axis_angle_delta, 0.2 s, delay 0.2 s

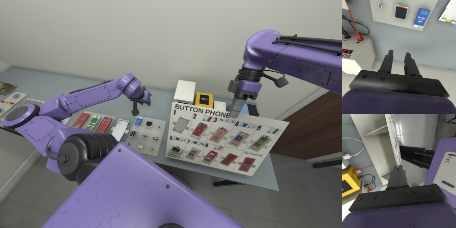R 435 -30 302, -47 -15 -87, -82 -30 49, 2. L 379 374 163, 35 13 -93, -34 94 0, 33. Base. Head 32 56. Camera 110 40 652, 47 30 -83, 53 -85 0

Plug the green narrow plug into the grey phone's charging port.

right position: 1.0 1.1 -2.6; rotation: 0.39 0.32 0.86 0.9; gripper: 0.0
left position: 0.0 -0.1 0.0
base: 0.0 0.0 0.0
